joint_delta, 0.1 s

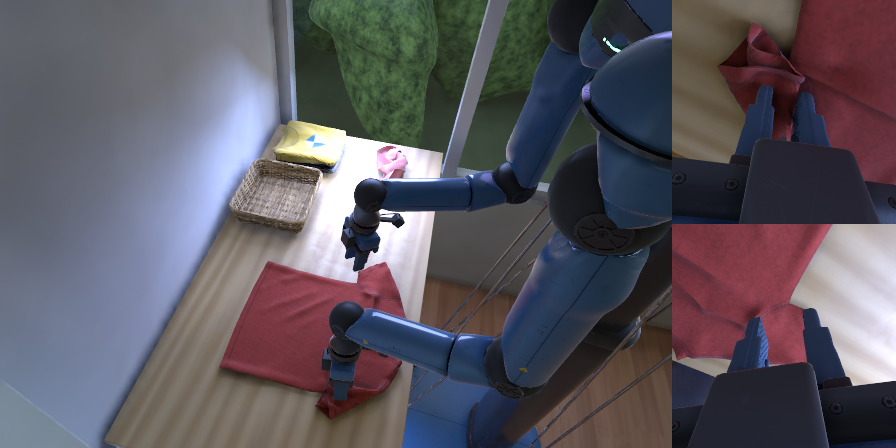R joints -23 -6 100 2 -87 -20, 389 -76 120, 8 7 -99, 68 -73 0, 33. L joints -12 -10 84 -13 -80 26, 334 214 24, -5 24 -97, 19 -95 -24, 21. Torso joints 842. Base. Camera 256 602 1036, 18 -64 -75, -95 -30 3

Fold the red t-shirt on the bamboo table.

L500500499500500500494 B500500500
